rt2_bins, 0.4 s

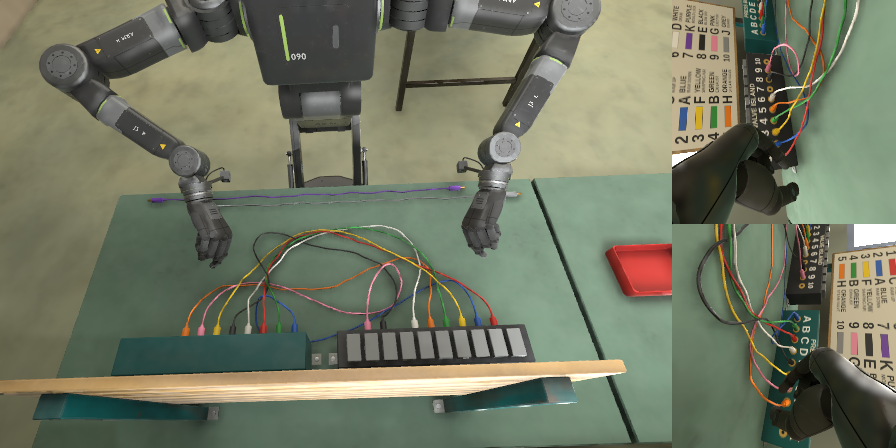R 493 -273 90, 59 -40 -69, 58 81 2, 9, tips 15 30 124, 15 64 126, 7 43 74, -10 41 66, -22 39 59. L 501 374 90, 60 39 -70, -57 82 -2, 9, tips 15 -30 125, 16 -64 125, 6 -44 74, -10 -40 66, -22 -39 60. Base. Camera 832 32 809, -50 -1 -87, 4 100 -3

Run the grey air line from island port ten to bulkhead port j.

0 78 116 129 127 126 71 231 128 128 128 128 128 128 128 128 128 128 128 128 128 128 128 78 162 128 128 128 186 231 128 128 128 128 128 128 128 128 128 128 128 128 128 128 128 128 128 128
